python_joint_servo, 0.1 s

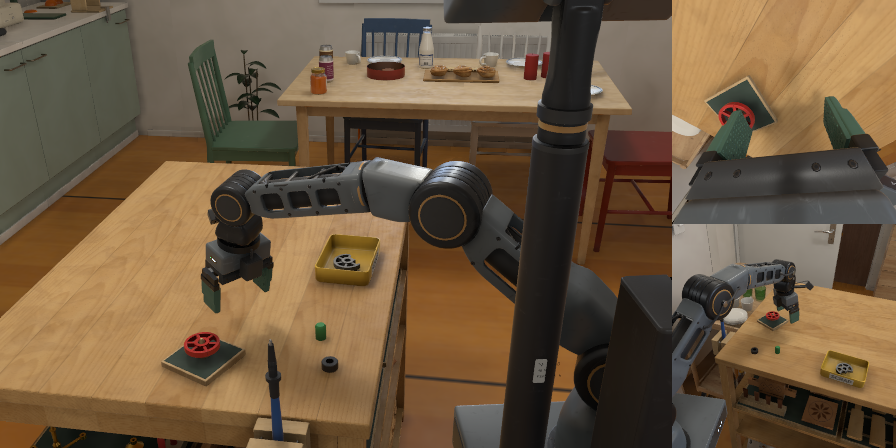R joints -64 45 59 -4 67 -153, 335 547 952, 13 12 -98, 63 -78 -1, 90. Torso joints 410. Base. Camera -687 399 1579, 90 -2 -44, -4 -100 -2
arm.servo_j([-1.125, 0.782, 1.024, -0.071, 1.174, -2.672])
arm.gripper.move(0.090)
torso.move(0.410)
base.move(0.000, 0.000, 0.000)

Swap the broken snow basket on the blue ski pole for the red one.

arm.servo_j([-1.204, 0.847, 0.914, -0.081, 1.217, -2.677])
